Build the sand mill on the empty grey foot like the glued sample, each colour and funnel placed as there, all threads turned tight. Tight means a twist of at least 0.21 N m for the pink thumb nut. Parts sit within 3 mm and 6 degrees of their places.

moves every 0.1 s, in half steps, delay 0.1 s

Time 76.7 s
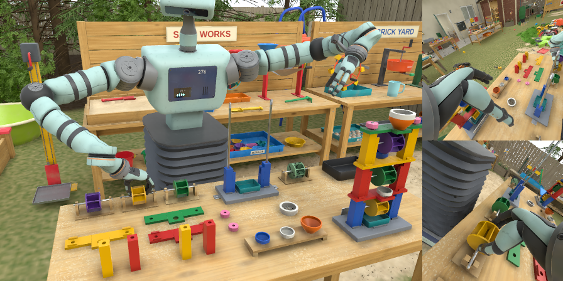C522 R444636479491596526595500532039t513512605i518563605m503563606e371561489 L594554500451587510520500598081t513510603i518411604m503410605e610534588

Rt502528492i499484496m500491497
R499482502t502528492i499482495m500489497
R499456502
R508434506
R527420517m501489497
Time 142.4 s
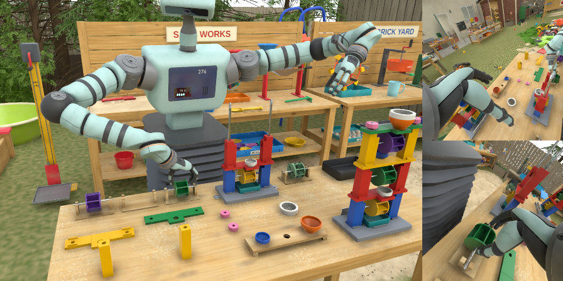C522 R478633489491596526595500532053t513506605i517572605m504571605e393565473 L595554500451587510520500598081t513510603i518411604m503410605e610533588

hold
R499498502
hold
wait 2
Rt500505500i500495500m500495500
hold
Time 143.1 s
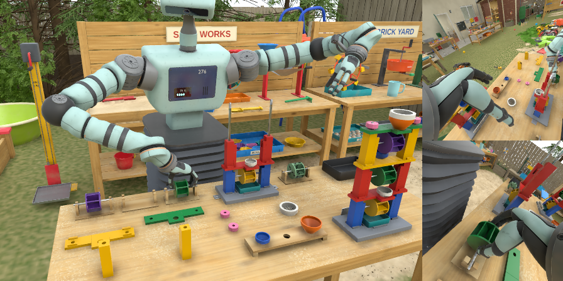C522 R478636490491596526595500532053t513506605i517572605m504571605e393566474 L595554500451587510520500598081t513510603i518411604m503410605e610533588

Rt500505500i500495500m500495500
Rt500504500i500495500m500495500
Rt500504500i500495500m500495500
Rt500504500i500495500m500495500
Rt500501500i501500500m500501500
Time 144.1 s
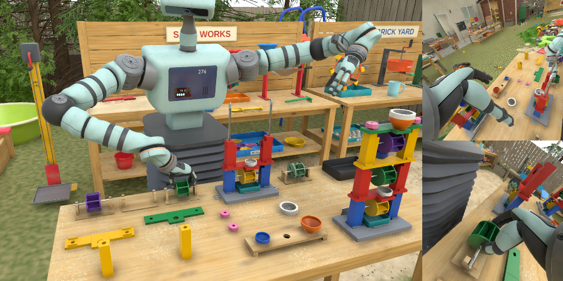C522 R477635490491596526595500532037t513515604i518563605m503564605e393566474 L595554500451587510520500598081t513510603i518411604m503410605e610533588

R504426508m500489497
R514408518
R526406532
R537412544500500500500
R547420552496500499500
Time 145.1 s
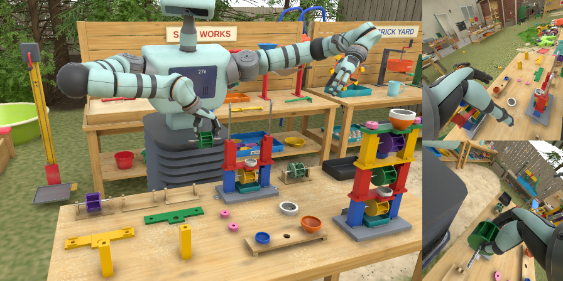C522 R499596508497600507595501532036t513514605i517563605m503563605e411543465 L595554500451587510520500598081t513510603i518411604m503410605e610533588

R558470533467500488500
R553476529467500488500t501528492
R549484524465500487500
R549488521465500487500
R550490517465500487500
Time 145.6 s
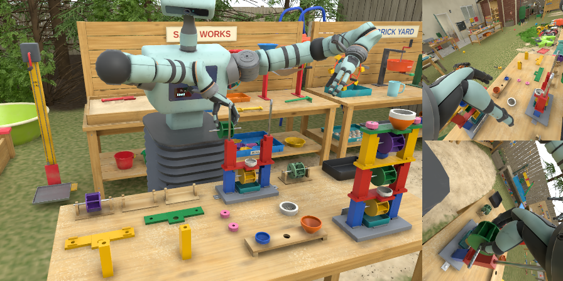C522 R516590515508596475595501532036t513514605i517563605m503563605e437534465 L595554500451587510520500598081t513510603i518411604m503410605e610533588

R551492508467500488500
R551496488471500489500
R547502463474500491500
R537506450484500495500
R521506451494500498500
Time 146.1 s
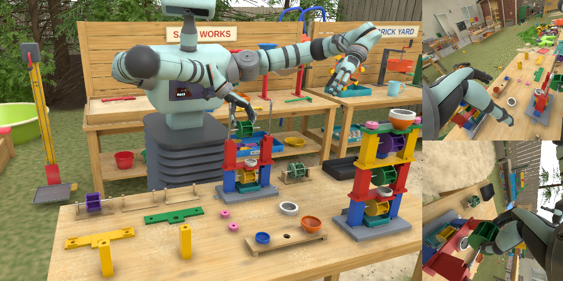C522 R531589510516585449595501532036t513514605i517563605m503563605e455532470 L595554500451587510520500598081t513510603i518411604m503410605e610533588

R510504463
R502500484
hold
hold
hold
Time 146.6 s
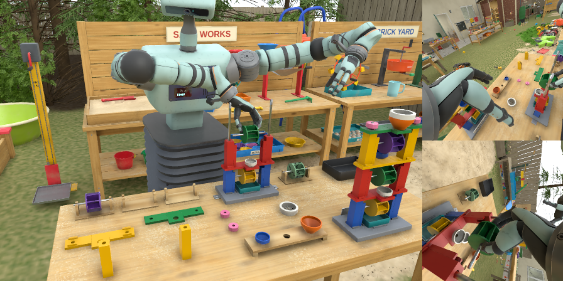C522 R533590504516584448595501532036t513514605i517563605m503563605e452534469 L595554500451587510520500598081t513510603i518411604m503410605e610533588

hold
hold
R497508500501498496500
R498520503501496496500
R496524502500496497500
R497524500
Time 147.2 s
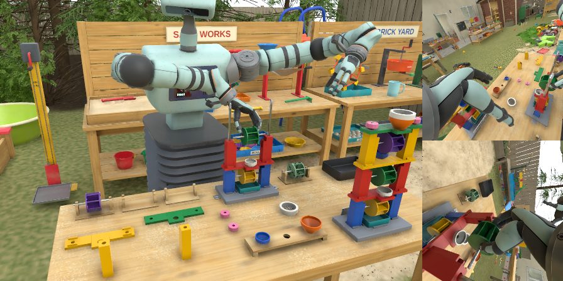C522 R533593504519584449594499533036t513514605i517563605m503563605e452538468 L595554500451587510520500598081t513510603i518411604m503410605e610533588

R499526502
R498526503
R496528502
R497526500e503520500
R497516500
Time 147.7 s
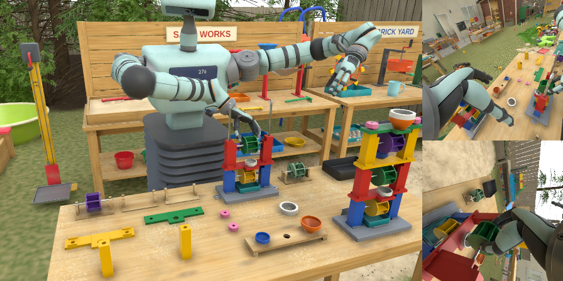C522 R533601504519584449594499534036t513514605i517563605m503563605e452545468 L595554500451587510520500598081t513510603i518411604m503410605e610533588

hold
hold
hold
hold
R498496503t501514497i500491498m500495499
Rt500501500i500499500m500499500
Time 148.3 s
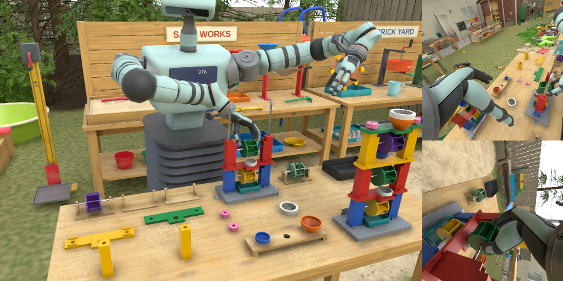C522 R533603504520584449594499534036t512514605i517563605m503563605e452546468 L595554500451587510520500598081t513510603i518411604m503410605e610534588

Rt500499500i500501500m500501500
R496494502t500499500i500502500m500502500
Rt500499500i500502500m500502500
R498494503t500498500i500503500m500503500
R496494505t500493500i500508500m500508500
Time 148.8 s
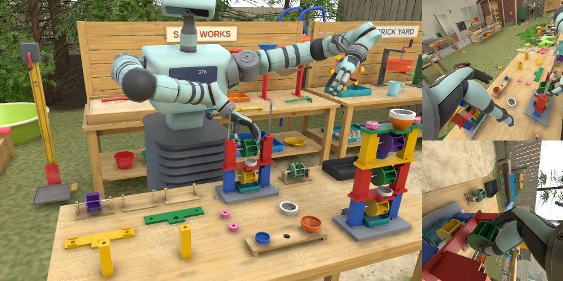C522 R533603504520584449594499534042t512511605i517565605m503565605e452546468 L595554500451587510520500598081t513510603i518411604m503410605e610534588

R495490506t500489500i500512500m500513500
R492476514i500511500
R483460523500498500500
R463458523504488501500t501498500
R443468517509478502500
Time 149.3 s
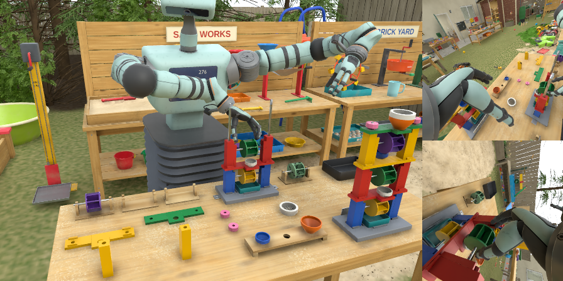C522 R532598507520584449594499535065t512501605i517578606m503578605e453542468 L595554500451587510520500598081t513510603i518411604m503410605e610534588

R433490503511470505500
R431510489511466508500
R433520483511466508500
R435520484511466508500
R433520486511466508500
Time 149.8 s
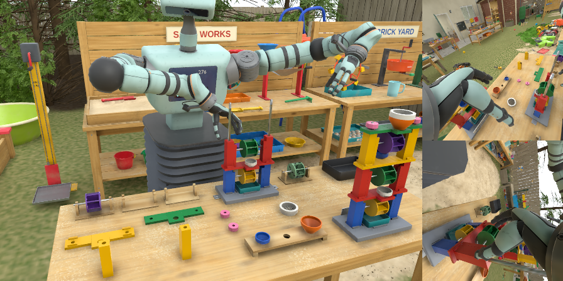C522 R513598507528590465579499561067t513500605i517579606m503579605e425538464 L594554500451587510520500598081t513510603i518411604m503410605e610534588

R432520487511466508500e439448515
R433520486510466510500e459436519
R437520484507466510500
R439520482507468510500
R437520484507468510500
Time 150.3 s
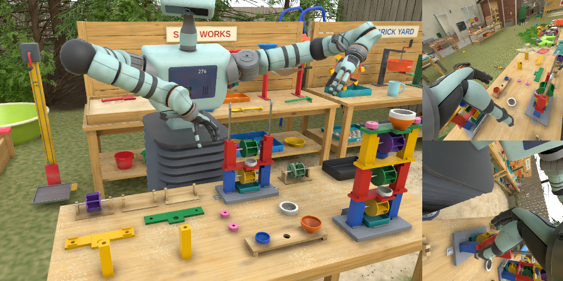C522 R498603504529594481558499582067t513500605i517579606m503579605e414527468 L595554500451587510520500598081t513510603i518411604m503410605e610533588

R435520484507466510500
R435520484506464512500
R435520487506464512500
R437520488505466514500
R438522487502466514500e489506502
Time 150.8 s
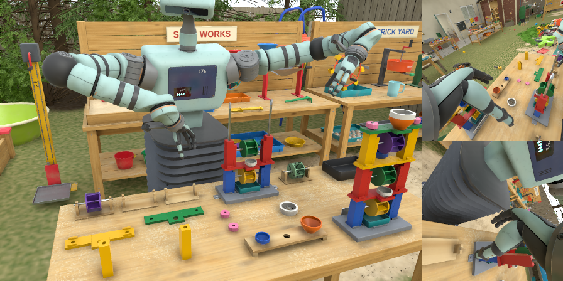C522 R480609500523597496529497596067t513500605i517579606m503579605e400537469 L594554500451587510520500598081t513510603i518411604m503410605e610533588

R437522484502466514500e497502500
R434522479502466514500e494502501
R432522475501464513500e496502502
R429524465498464513500
R426524456498466513500
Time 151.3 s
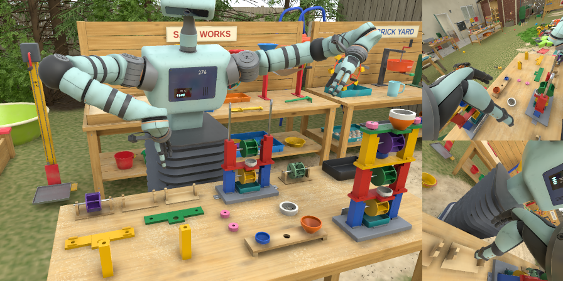C522 R463616495512599503498497600067t513500605i517579606m503579605e397538470 L595554500451587510520500598081t513510603i518411604m503410605e610534588

R426526446498470513500
R428524429496472512500
R436522418497478510500
R442520413497486508500e505506496
R452516407498492503500e509506494
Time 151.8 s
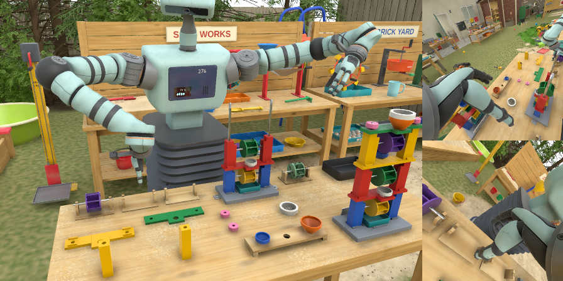C522 R444622478501600504471497596067t513500605i517579606m503579605e395540471 L595554500451587510520500598081t513510603i518411604m503410605e610533588

R458512402
R461510402
R461512402
R461512402
R463510406
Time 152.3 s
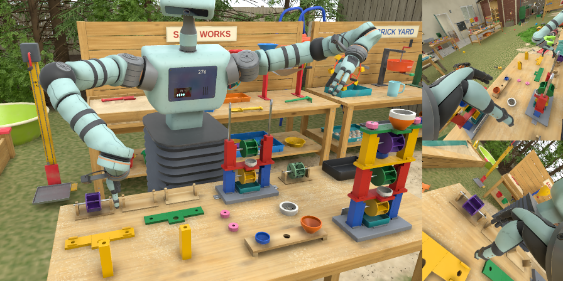C522 R432626451500600504468496595067t513500605i517579606m503579605e398544469 L594554500451587510520500598081t513510603i518411604m503410605e610534588

R470508426
R481506449
R489502472
hold
hold
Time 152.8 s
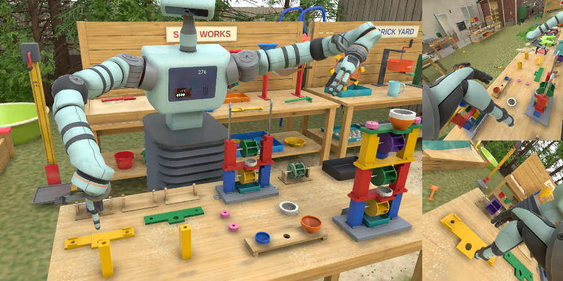C522 R426629433500600504468496595067t513500605i517579606m503579605e407551466 L594554500451587510520500598081t513510603i518411604m503410605e610533588

hold
hold
R499522502
R499548502499500502500
R499566502e518566503
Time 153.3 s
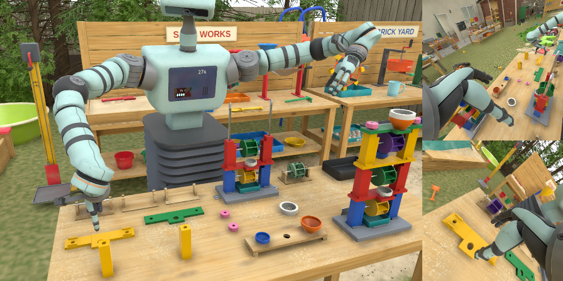C522 R426631433500600503468497595067t513500605i517579606m503579605e407553466 L594554500451587510520500598081t513510603i518411604m503410605e610533588

R499570502e517576507
R498556503e517562507
R499534504e515540506
R499514504
R498508503
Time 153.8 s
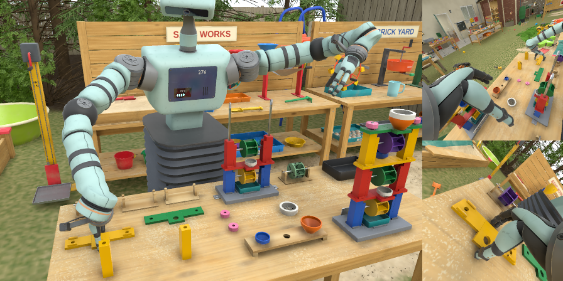C522 R426646433499600503468497595066t513500605i517579606m503579605e410567467 L594554500451587510520500598081t513510603i518411604m503410605e610533588

hold
hold
Rt500506501i500497500m501498500
R499506502t500511501i500494501m501496500
Rt500513501i500493501m500495500
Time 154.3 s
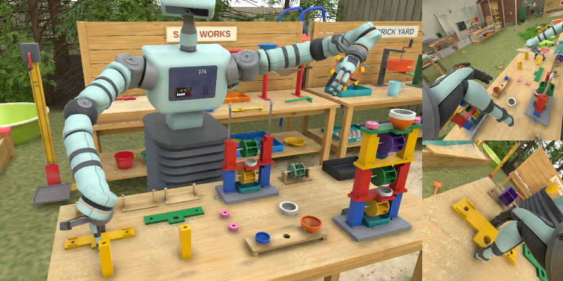C522 R426647433499600501468499595065t513500605i517577606m503579605e410568468 L595554500451587510520500598081t513510603i518411604m503410605e610534588

Rt500511500
Ri500497500m500498500
Rt500513500i500496500m500498500
Rt500514500i500494500m500497500
Rt500514499i500494499m500496499
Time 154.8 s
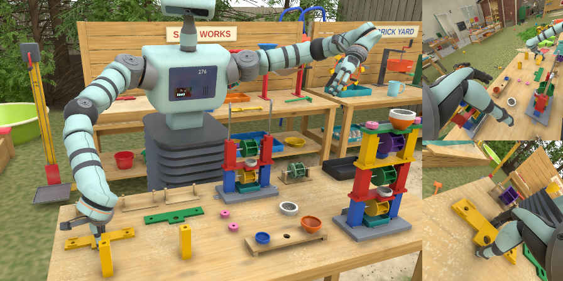C522 R426646432499600501468499595057t513504605i517573606m503574605e411567468 L595554500451587510520500598081t513510603i518411604m503410605e610534588

R498502506t500513499
R498478506504504501500t500514499i500494499m500496500
R501448508503508500500t500515499i500492499m500495500
R512432514500520500500i500490500m500493500
R523434519502532501500
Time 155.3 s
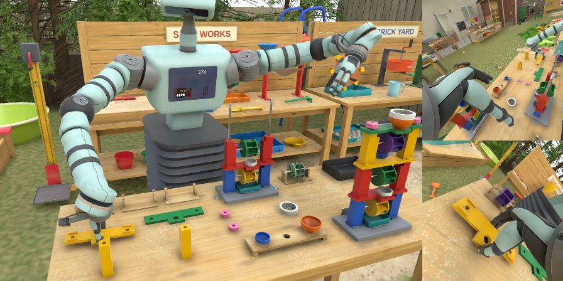C522 R426642433499600502471498596052t513508605i517571605m503572605e407564467 L594554499451587510520500598081t513510603i518411604m503410605e610534588

R529444521502536501500i500491499
R529456521500538500500
R529462519501538498500
R529462519501538498500e477490508
R529460521500538500500e473496510
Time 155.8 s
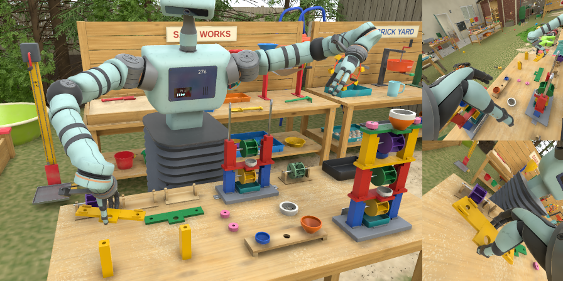C522 R434628438499600502504498600051t513507605i518571605m503571605e401554468 L595554500451587510520500598081t513510603i518411604m503410605e610533588

R529460521500538500500e475492511
R527462520501538498500
R527462520501538498500
R529462519500538500500
R529462519500538500500
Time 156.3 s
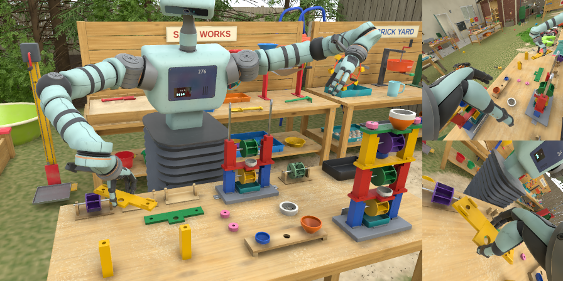C522 R442618443500600502539499592051t513507605i518571605m503571605e392550472 L594554500451587510520500598081t513510603i518411604m503410605e610533588

R527462520501536498500
R529462521501536498500
R529462521500538500500
R527462520500538500500
R529462519498538499500
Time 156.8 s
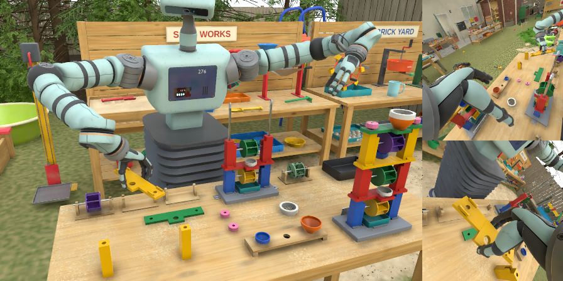C522 R451608448500600501569499572051t513507605i518571605m503571605e386544476 L594554500451587510520500598081t513510603i518411604m503410605e610533588

R529462519498536499500
R527462520501536498500
R527462520501538498500e488470513
R527462520500538500500e492472511
R529460519500536500500e495476511
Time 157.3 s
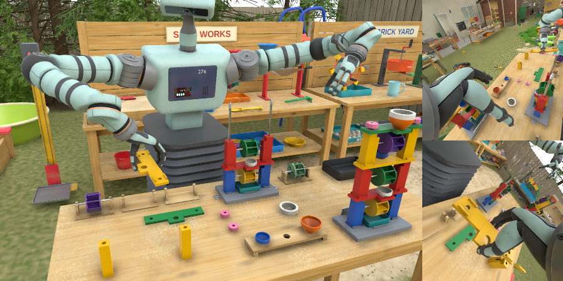C522 R459599453500600501590499543051t513507605i518571605m503571605e381537480 L594554500451587510520500598081t513510603i518411604m503410605e610534588

R529460519500536500500
R529462521500538500500
R527462520500538500500t502514499m500494499
R527462520501536498500
R529462519501536498500
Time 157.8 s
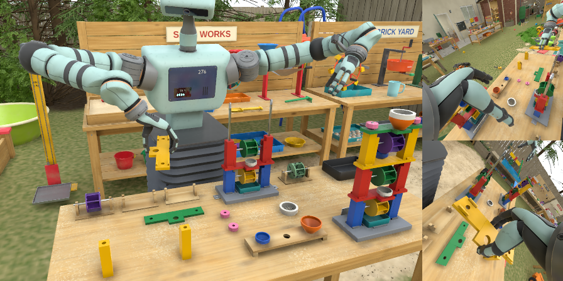C522 R467588458500600500600500508051t513507605i518571605m503571605e379530483 L594554500451587510520500598081t513510603i518411604m503410605e610534588

R529462519500538500500
R529462521500538500500
R529462521500538500500t499515499
R527462520500538500500
R527462520501538498500
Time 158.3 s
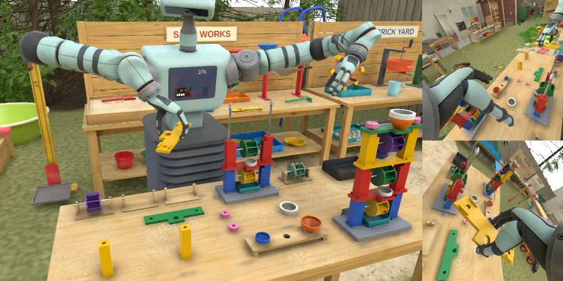C522 R475579463500600500596500472051t514507605i518571605m503571605e382524484 L594554500451587510520500598081t513510603i518411604m503410605e610534588

R529462519501538498500
R530462520500538500500
R531462523500538500500
R532462524501538498500
R534462525501538498500e562450496
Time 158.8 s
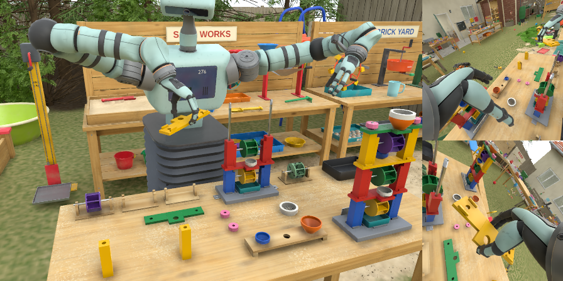C522 R484569468500600500580500440051t514507605i518571605m503571605e391515481 L594554500451587510520500598081t513510603i518411604m503410605e610534588

R537464527502536501500
R544464532500536500500
R551464535500538500500
R562466543500538500500
R571468552501536498500
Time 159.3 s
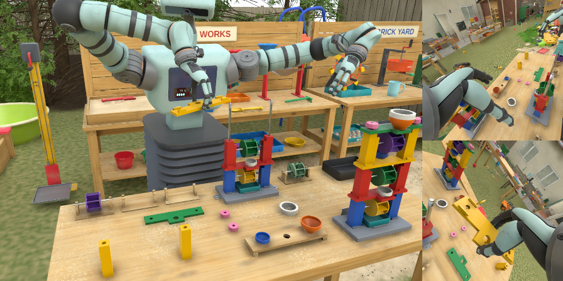C522 R496559476500600501554501416051t514507605i518571605m503571605e411500482 L595554500451587510520500598081t513510603i518411604m503410605e610534588

R578476560501530498500
R584486564500522500500
R585496567498512499500
R583504566
R575512560
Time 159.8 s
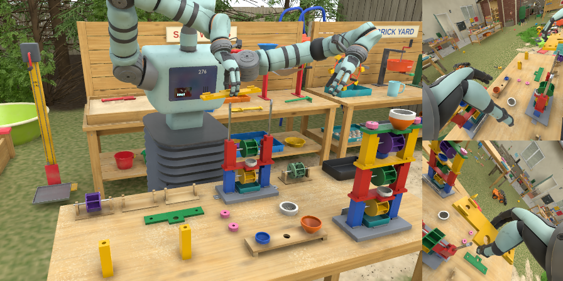C522 R519555492500600501532501405051t513507605i518571605m503571605e443487494 L595554500451587510520500598081t513510603i518411604m503410605e610534588

R565518553
R540520534
R515518516
hold
R497500500501500498500
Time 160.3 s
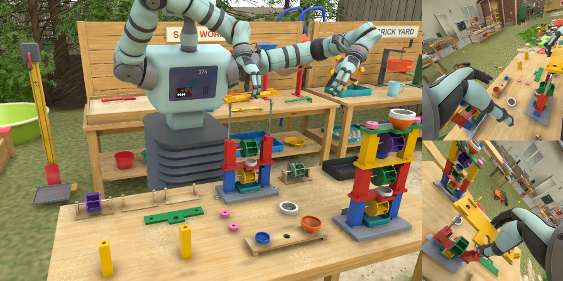C522 R534560503500600501531501405051t513507605i518571605m503571605e460488502 L595554500451587510520500598081t513510603i518411604m503410605e610534588

hold
hold
hold
R496502502498498509500
R496508502497498518500
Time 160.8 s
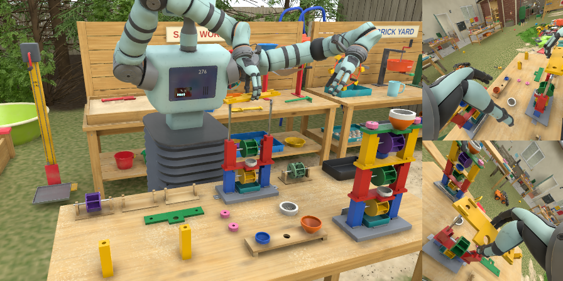C522 R534561503500600501532501405051t513507605i518571605m503571605e461489502 L595554500451587510520500598081t513510603i518411604m503410605e610534588

R497506500
R497504500
R496506502500500500500
R496510502
R497506500
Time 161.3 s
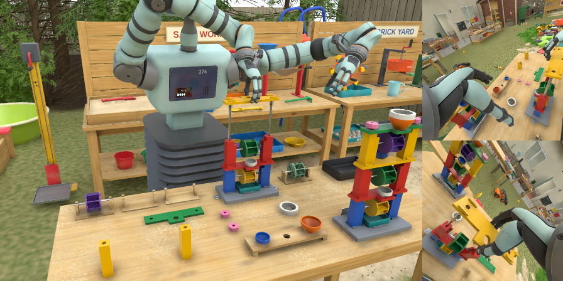C522 R534563503493600500532502405051t513507605i518571605m503571605e463489503 L595554500451587510520500598081t513510603i518411604m503410605e610534588

hold
R497498500
hold
hold
R496502502
R496508502497502500500
